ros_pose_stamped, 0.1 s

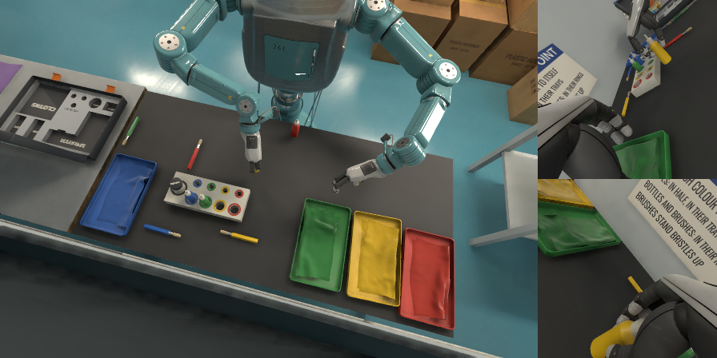R 552 -44 122, 0 0 -100, 98 21 0, 23, tips 16 27 124, 21 64 125, 4 64 125. L 581 272 142, 14 -14 -98, -46 87 -19, 64, tips 15 -7 124, 21 -86 125, 4 -86 125. Base. Camera 966 70 1003, -38 -6 -92, -19 98 2
right_pose: {position: {x: 0.5518, y: -0.0444, z: 0.1218}, orientation: {x: -0.630, y: -0.777, z: 0.001, w: 0.002}}
right_gripper: {position: 0.0225}
right_thumb: {thumb_x: 0.0155, thumb_y: 0.0265, thumb_z: 0.1242}
right_index: {index_x: 0.0209, index_y: 0.0641, index_z: 0.1255}
right_middle: {middle_x: 0.0042, middle_y: 0.0641, middle_z: 0.1255}
left_pose: {position: {x: 0.5812, y: 0.2722, z: 0.1421}, orientation: {x: -0.242, y: 0.965, z: -0.083, w: 0.050}}
left_gripper: {position: 0.0639}
left_thumb: {thumb_x: 0.0152, thumb_y: -0.0074, thumb_z: 0.1240}
left_index: {index_x: 0.0214, index_y: -0.0864, index_z: 0.1253}
left_middle: {middle_x: 0.0038, middle_y: -0.0863, middle_z: 0.1251}
base: {forward: 0.0000, left: 0.0000, turn_left: 0.000}

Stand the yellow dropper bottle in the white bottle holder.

right_pose: {position: {x: 0.5877, y: -0.0683, z: 0.1228}, orientation: {x: -0.650, y: -0.760, z: -0.001, w: -0.002}}
right_gripper: {position: 0.0078}
right_thumb: {thumb_x: 0.0164, thumb_y: 0.0417, thumb_z: 0.1201}
right_index: {index_x: 0.0202, index_y: 0.0543, index_z: 0.1228}
right_middle: {middle_x: 0.0046, middle_y: 0.0577, middle_z: 0.1231}
left_pose: {position: {x: 0.5812, y: 0.2722, z: 0.1422}, orientation: {x: -0.242, y: 0.965, z: -0.083, w: 0.050}}
left_gripper: {position: 0.0638}
left_thumb: {thumb_x: 0.0152, thumb_y: -0.0077, thumb_z: 0.1240}
left_index: {index_x: 0.0213, index_y: -0.0859, index_z: 0.1253}
left_middle: {middle_x: 0.0038, middle_y: -0.0860, middle_z: 0.1250}
base: {forward: 0.0003, left: 0.0002, turn_left: 0.000}
